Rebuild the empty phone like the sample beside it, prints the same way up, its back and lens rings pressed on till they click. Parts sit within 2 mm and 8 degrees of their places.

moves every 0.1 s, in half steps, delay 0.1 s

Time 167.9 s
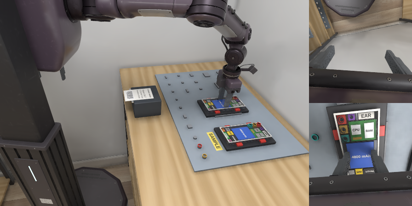C536 R576638440500600500520500402044e532531394 L380637480500600500400500508110e354604398

hold
hold
R497492497
R499484501500500500485
R499482514
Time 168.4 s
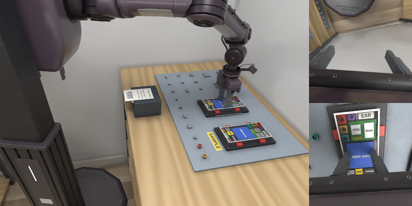C536 R576638440500600500520500402044e531530394 L379637480500600500400500508110e354604398

R503486530
R506496551
R511504568
R512510576
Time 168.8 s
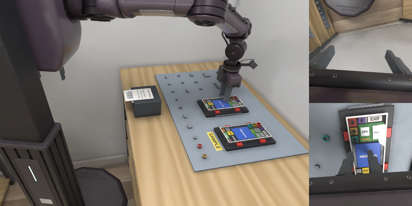C536 R577635445500600500520500402029e533531398 L379637480500600500400500508110e354604398

R511514571
R509514557
R505514541
R502512526
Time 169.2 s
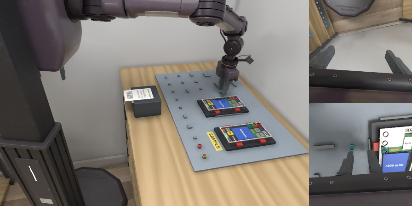C536 R580639463499600500520500402029e536536412 L379637480500600500400500508110e354604398

R502508514
R501504504
hold
hold
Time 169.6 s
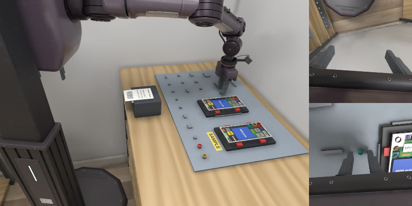C536 R581641467500600500520500402029e536538417 L379637480500600500400500509110e354604398

hold
R496504498
R496512498
R497514500
R499508499
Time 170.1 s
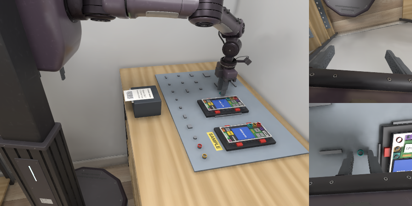C536 R581643467500600500520500402029e536538418 L379637480500600500400500509110e354604398

R497502497
hold
hold
R497498500500498500483
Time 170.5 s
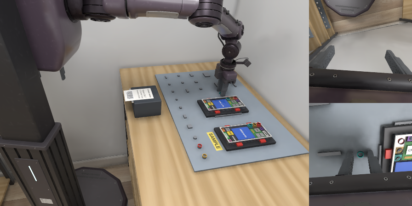C536 R581644467500600500520500402029e536539418 L379637480500600500400500508110e354604398

hold
hold
hold
hold
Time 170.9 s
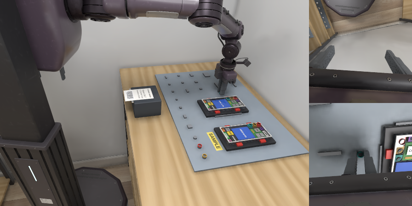C536 R581644467500600500521500402014e536539419 L379637480500600500400500508110e354604398

hold
R499488499
R499478496
R501474483
R501474466
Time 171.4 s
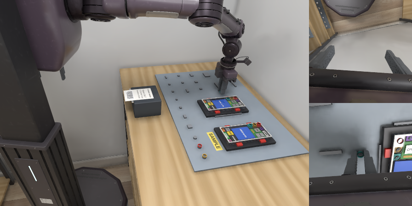C536 R581643467500600500521500402014e536538418 L379637480500600500400500508110e354604398

R504470445
R507470434
R507478439e493492457 Le500500503
R505488455
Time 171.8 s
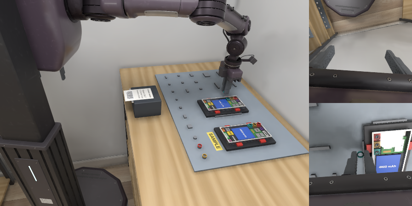C536 R582636456500600500521500402014e535534408 L379637480500600500400500509110e354604398

R503496473
R501500483
R498506491
R497512494
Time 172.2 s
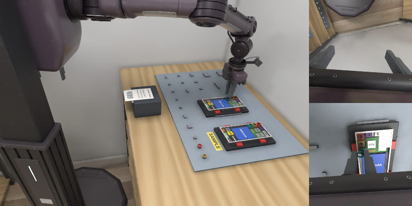C536 R583635450500600500521500402014e535534403 L379637480500600500400500509110e354604398

R497508497
hold
hold
R497500500
R497502500500502500505
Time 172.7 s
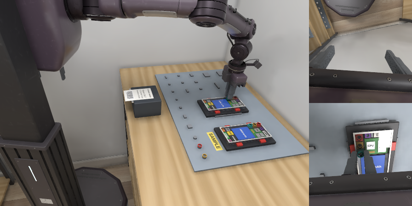C536 R583637449500600500521500402014e535534404 L379637480500600500400500508110e354604398

hold
hold
hold
hold
